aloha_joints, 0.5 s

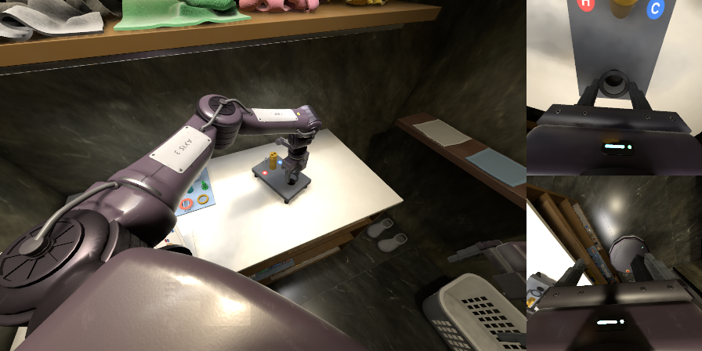R joints 156 67 -143 131 -84 23 -156, 356 -302 294, 0 0 -100, -87 -50 0, 110. L joints 89 15 -114 52 -70 14 20, 615 160 100, 0 0 -100, 94 -33 0, 55. Torso joints 823. Base. Camera 124 35 689, 56 31 -77, 48 -88 0
[1.558, 0.260, -1.983, 0.902, -1.228, 0.240, 0.351, 0.50, 2.727, 1.170, -2.500, 2.293, -1.459, 0.394, -2.717, 1.00, 0.823, 0.000, 0.000, 0.000]

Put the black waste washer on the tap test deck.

[1.539, 0.252, -1.988, 0.883, -1.214, 0.237, 0.345, 0.41, 2.727, 1.169, -2.500, 2.292, -1.459, 0.394, -2.717, 1.00, 0.823, 0.000, 0.000, 0.000]
